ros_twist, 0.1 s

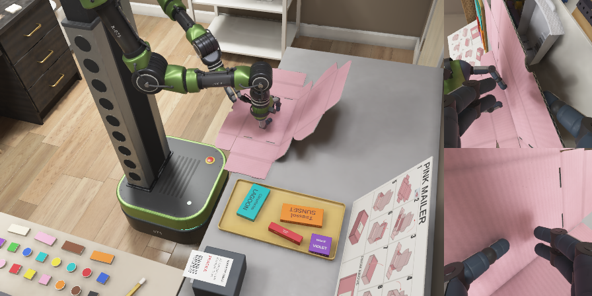R 518 -32 25, 12 56 -82, 16 81 57, 29, tips 0 -19 142, 12 28 146, -12 28 146. L 371 12 23, 72 -59 -37, -15 39 -91, 53, tips 0 36 145, 12 -35 147, -12 -34 147. Base. Camera 818 -1085 1096, -29 60 -75, 93 35 -9

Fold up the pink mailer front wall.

right_twist: {linear: {x: 0.000, y: 0.000, z: 0.000}, angular: {x: 0.00, y: 0.00, z: 0.00}}
right_gripper: {position: 0.043}
right_thumb: {thumb_x: 0.000, thumb_y: -0.014, thumb_z: 0.002}
right_index: {index_x: 0.000, index_y: 0.000, index_z: 0.000}
right_middle: {middle_x: 0.000, middle_y: 0.000, middle_z: 0.000}
left_twist: {linear: {x: 0.015, y: 0.003, z: 0.096}, angular: {x: 0.00, y: 0.00, z: 0.00}}
left_gripper: {position: 0.054}
left_thumb: {thumb_x: 0.000, thumb_y: 0.000, thumb_z: 0.000}
left_index: {index_x: 0.000, index_y: 0.000, index_z: 0.000}
left_middle: {middle_x: 0.000, middle_y: 0.000, middle_z: 0.000}
cmd_vel: {linear: {x: 0.000, y: 0.000}, angular: {z: 0.00}}
